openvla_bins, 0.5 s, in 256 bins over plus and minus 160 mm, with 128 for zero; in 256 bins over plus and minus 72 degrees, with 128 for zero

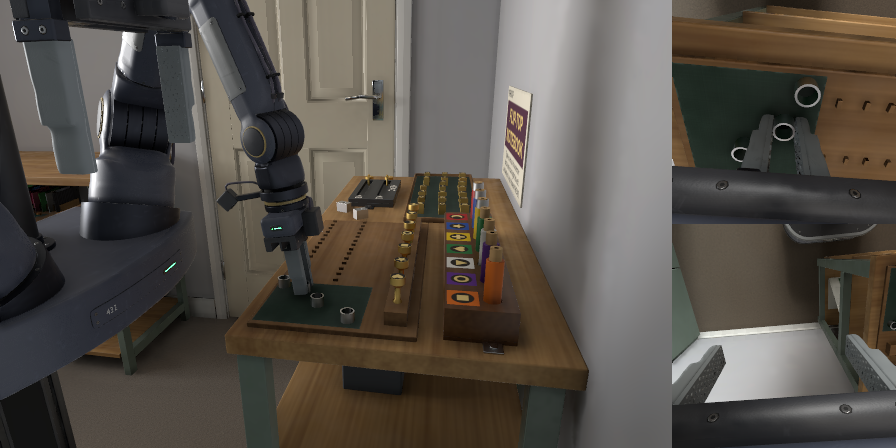R -141 -61 336, 3 95 32, 22 -31 92, 110. L -51 89 724, 17 95 28, 21 -31 93, 18. Base. Camera 1136, -3 -95 -32

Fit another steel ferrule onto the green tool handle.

128 128 128 128 128 128 255 167 82 124 126 130 120 24 128 128 128
